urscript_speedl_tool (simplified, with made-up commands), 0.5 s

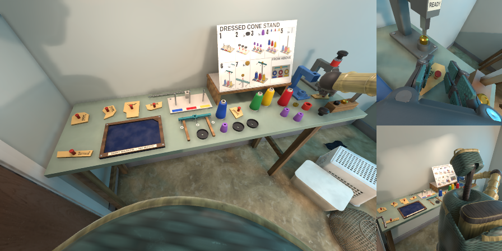R 797 506 726, 64 57 52, 64 -1 -77, 36. Camera 1359, 0 74 67, 100 0 0

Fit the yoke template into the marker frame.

speedl(in_tool([-0.009, -0.001, 0.018, 0.00, 0.00, 0.00]), a=5)
rq_move(173)
